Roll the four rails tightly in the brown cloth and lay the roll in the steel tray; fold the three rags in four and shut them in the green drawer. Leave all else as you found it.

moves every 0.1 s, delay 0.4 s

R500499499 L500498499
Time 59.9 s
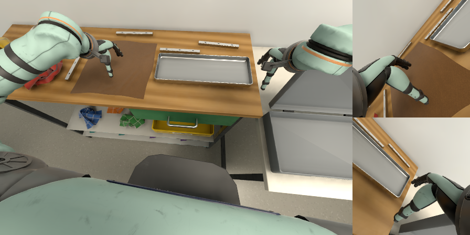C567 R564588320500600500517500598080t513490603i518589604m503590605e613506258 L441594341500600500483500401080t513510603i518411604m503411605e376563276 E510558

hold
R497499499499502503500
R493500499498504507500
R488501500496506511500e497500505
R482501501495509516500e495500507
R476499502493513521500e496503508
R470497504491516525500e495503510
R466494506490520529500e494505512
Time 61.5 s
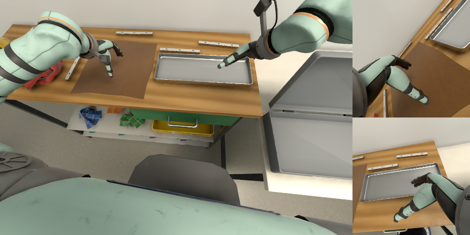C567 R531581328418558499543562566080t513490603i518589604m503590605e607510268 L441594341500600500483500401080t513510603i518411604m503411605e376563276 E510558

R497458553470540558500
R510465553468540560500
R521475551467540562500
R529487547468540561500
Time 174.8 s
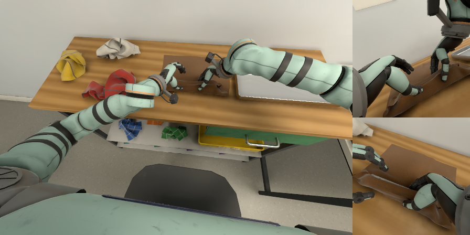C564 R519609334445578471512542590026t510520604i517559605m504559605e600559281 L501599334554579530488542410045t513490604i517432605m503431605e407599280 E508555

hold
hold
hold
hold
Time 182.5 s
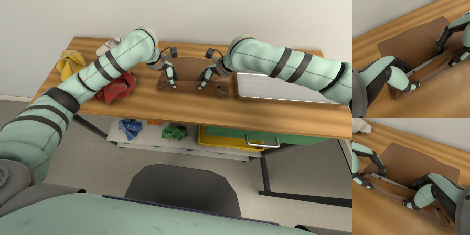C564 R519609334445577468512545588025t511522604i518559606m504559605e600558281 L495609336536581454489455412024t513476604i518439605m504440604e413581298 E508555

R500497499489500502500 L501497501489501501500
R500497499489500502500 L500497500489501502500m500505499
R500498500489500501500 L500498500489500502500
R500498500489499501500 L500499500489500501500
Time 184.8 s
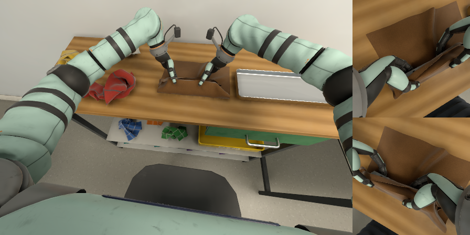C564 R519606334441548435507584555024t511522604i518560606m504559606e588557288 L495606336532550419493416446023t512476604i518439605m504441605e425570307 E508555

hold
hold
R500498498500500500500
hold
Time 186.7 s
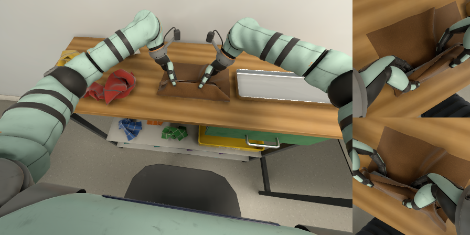C564 R519606331441548435507584555024t511522604i518560606m503558606e590557287 L494606334532549419493416446023t512476604i518439605m503441605e422571306 E508555

L500496498t500511501i500496500m500493501
L500496498t499514501i500494500m500491501
L500495501501501500500t499514500i500494500m500491500
Ri499481495 L501496504502501500500t500507500m500493500e507501501
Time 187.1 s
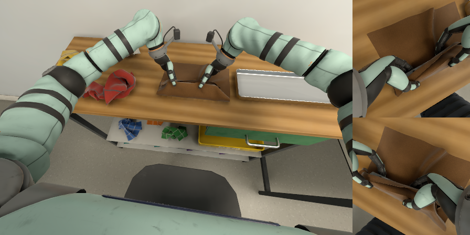C564 R519606331441548435507584555024t510522604i518560606m503559606e590557288 L494605333532550420493416446024t513476604i518438605m503441605e422570306 E508555

Rt505523492 L501497506502500500500t500502500i500499500m500498500e508502501
L501497506502499500500t500499500m500501500
R500498499i498480494 L501496506503500500500m500502500
Rm500493497 L501496506503500500500
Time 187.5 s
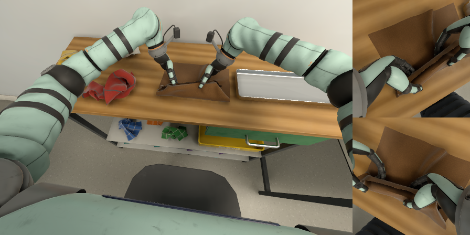C564 R519606331441548435507584555022t509523604i519560606m503556605e590557288 L494604334532550420493417445044t512489605i518432605m503432605e423570307 E508555

L501497506502500499500m500501500
L501496505503500499500
Rm501493498 L500493503509500499500
L500489500516500498500
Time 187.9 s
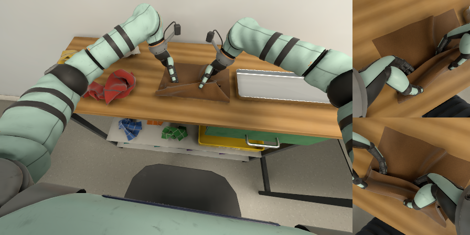C564 R519606331441548435507584554022t509524604i519561606m503556605e590557288 L495603337532553421493418443045t512490605i518432605m503431605e424570307 E508555

L500488498518500498500
Rt506523492 L499488497518500498500
L500489498518500498500
L500490498518500498500e491510493
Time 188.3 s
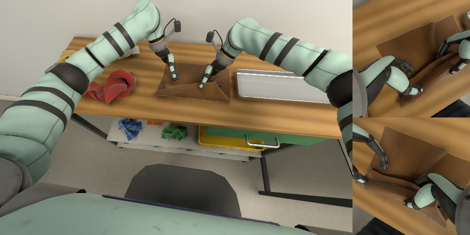C564 R519606331441547435507584554022t509524604i519560606m503556605e590557288 L495602340533558425492423437045t512489605i518432605m503432605e424569307 E508555

L499492495518500497500
L499495491518500497500
L499496490517500498500
L499497490517500498500
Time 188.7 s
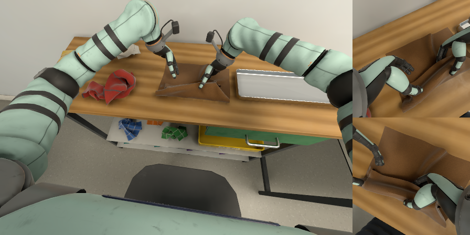C564 R519606331441547435507584555022t509524604i519561606m503556605e590557288 L495598340535575444490444418045t512489605i518432605m503432605e417571305 E508555

L499497490518500498500
L499497490518500498500
L499497490518501497500
L499498490517501497500
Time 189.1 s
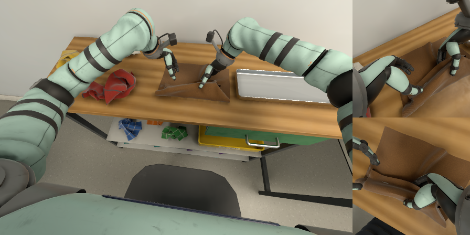C564 R519606331441547435507584554022t509524604i519560606m504556605e590557288 L495596338538587470488472405045t512489605i518432605m503432605e410577299 E508555

L499500490517500498500
L500501491516500498500
L500502491515500498500
L499503491516500498500m500499500
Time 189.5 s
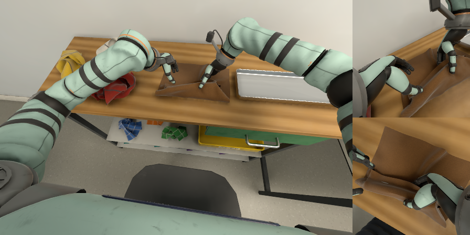C564 R519606331441547435507584554022t509524604i519560606m504556605e590557288 L495596336541591491487497401045t512489605i518432605m503432605e407582294 E508555

L499503491516500498500
L500502491516500498500t500501500
L499502491516500498500
L499503491515500498500
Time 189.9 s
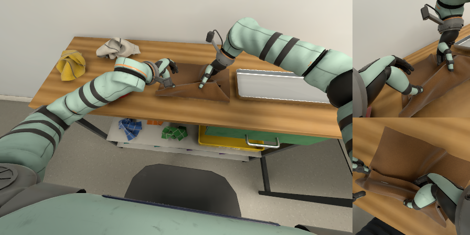C564 R519606331441547435507584554022t509524604i519560606m504556605e590557288 L494597333544589514487521403045t512489605i518432605m503432605e404590287 E508555

L500501494509500499500
hold
L500499500
hold
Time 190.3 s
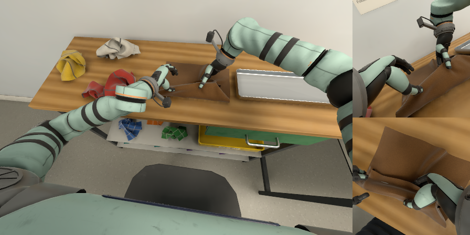C564 R519606331441547435507584554022t509524604i519560606m504556605e590557288 L494598330547580537488547412045t512490605i518432605m503431605e401598276 E508555

hold
hold
hold
hold
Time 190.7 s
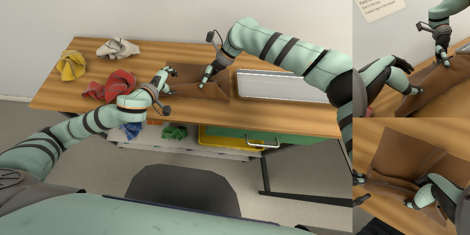C564 R519606331441547435507584555022t509524604i519560606m504556605e590557288 L494598329548578541488551415046t512490605i518432605m503431605e401598275 E508555

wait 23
L500502497501500500500
L500505495502500500500t500499500i500501500m500501500
L500507494i499500500
L499507494502500499500
L499507495i500500499
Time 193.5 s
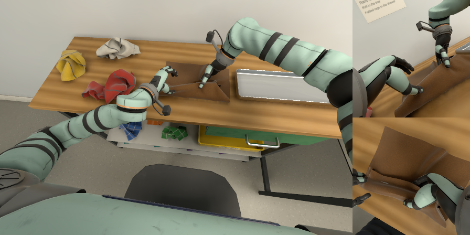C564 R519606331441547435507584554022t509524604i519560606m504556605e590557288 L494599329548578541489551415046t512490605i518432605m503431605e401598275 E508555

L500507496501500500500i500501500
L500506498501500500500
L500505501
L501504502t500499500m500501500
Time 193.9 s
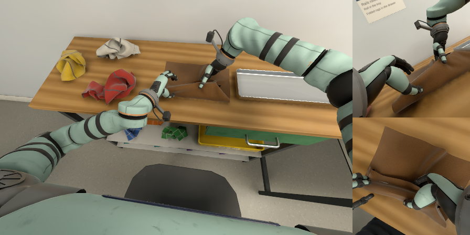C564 R519606331441547435507584554022t509524604i519560606m504556605e590557288 L494602327548576543489554416045t512489605i517432605m503432605e400600271 E508555

L501504502t501500500
L500504502t500495500i500503500m500502500
L500503502t500499500i501500500m500501500
L500502501e500498504
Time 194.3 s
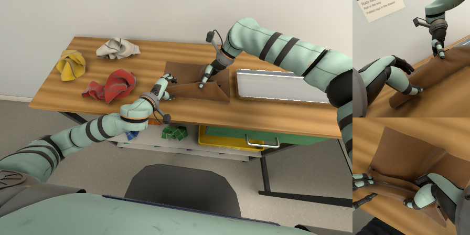C564 R519606331441548435507584555022t509524604i519560606m504556605e590557288 L494605328548576543489554417044t512489605i517433605m503432605e399601269 E508555

Li500499500e500497504
hold
Lt500498500i500502500m500502500
Lt500494499i500504499
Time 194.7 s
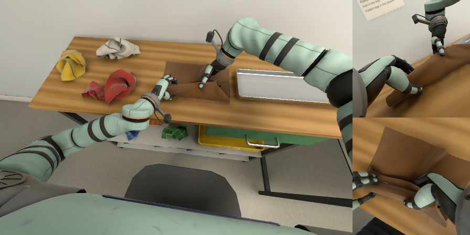C564 R519606331441547435507584555022t509524604i519560606m504556605e590557288 L494608329548576543489554417040t513487605i518434605m503434605e400602269 E508555

Lt500498500i500502500m500502500
Lt500497500i500502500
Lt501490498i500507499m500504499
Lt500497500i500502500m500502500
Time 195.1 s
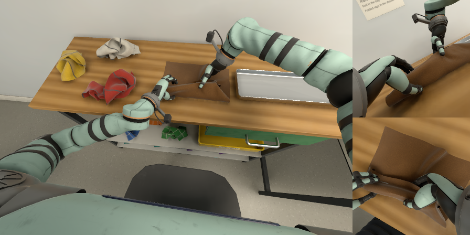C564 R519606331441547435507584555022t509524604i519560606m504556605e590557288 L494608329548576543489554417038t513486605i518435605m504435605e399601270 E508555

Lt501490498i500506499m500504499
Lt500501500i500499500m500500501
L501499500t500492498i500505499m500503499
Lt501484496i500510498m500505499
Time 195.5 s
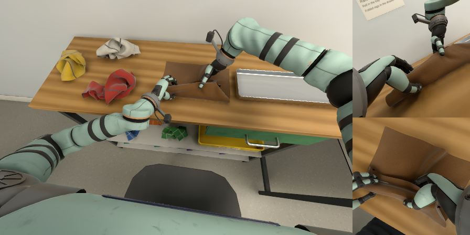C564 R519606331441548435507584555022t510524604i519561606m504556605e590557288 L494608329548576543489554417030t513481604i518440605m504437605e399601270 E508555

Lt501481495i499512497m500507498
Lt501485496i499510498
Lm500504499
Lt500497500i500504500m500500501
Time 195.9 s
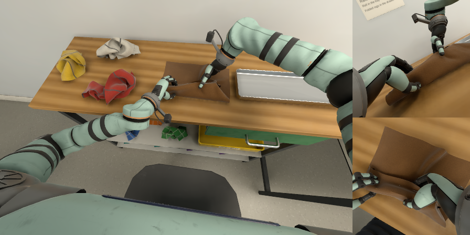C564 R519606331441548435507584555022t510524604i519561606m504556605e590557288 L494608329548576543489554417022t513477603i518443604m504441604e400601270 E508555

Lt500492498i500508498m500501500
Lt501486495i500512496m500503499
Lt501484494i500513496m500505499
Lt501483494i500514496
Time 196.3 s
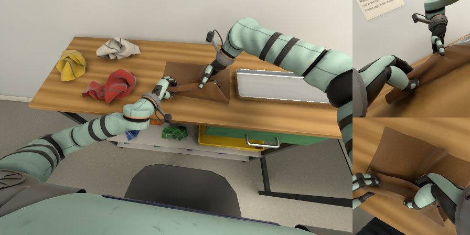C564 R519606331441547435507584554021t509524604i519560606m504556605e590557288 L494608329548576543489554417012t514471602i517445604m504446603e400601270 E508555

Lm500504499
Lt501482493i500515495
Li499516495m500505499
hold
